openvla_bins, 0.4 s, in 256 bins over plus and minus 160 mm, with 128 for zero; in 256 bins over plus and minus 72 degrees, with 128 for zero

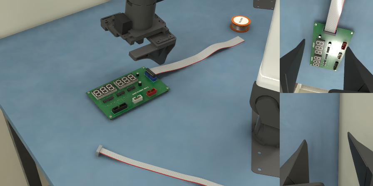R 168 -439 1092, -60 67 44, -67 -72 17, 75. L 25 -95 839, -9 68 73, 57 63 -52, 75. Camera 584, 0 -74 -68

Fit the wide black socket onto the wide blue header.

128 128 128 128 128 128 255 139 116 107 138 120 137 255
